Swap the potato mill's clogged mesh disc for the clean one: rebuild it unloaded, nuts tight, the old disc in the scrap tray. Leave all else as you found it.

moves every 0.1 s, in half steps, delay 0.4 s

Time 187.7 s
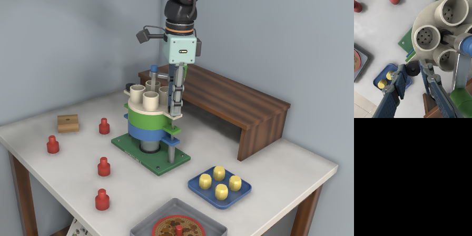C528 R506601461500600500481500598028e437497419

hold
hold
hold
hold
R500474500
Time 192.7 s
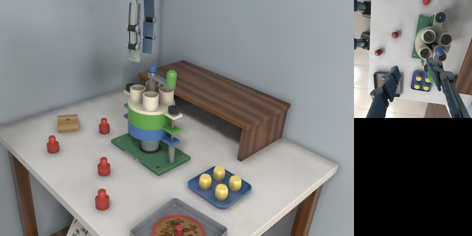C528 R483565459501600501536499593065e415481408

hold
hold
hold
hold
hold
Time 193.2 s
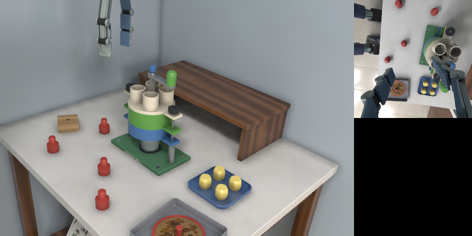C528 R471563457500600500536500593080e407477400

hold
hold
hold
hold
hold
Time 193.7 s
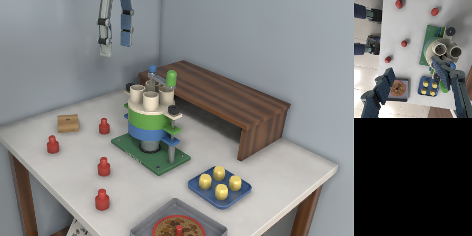C528 R471563457500600500536500593080e407478400

hold
hold
hold
hold
hold
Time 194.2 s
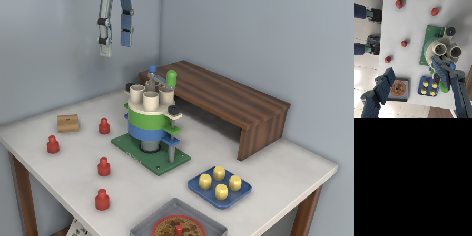C528 R471563457500600500536500593080e407478400

done
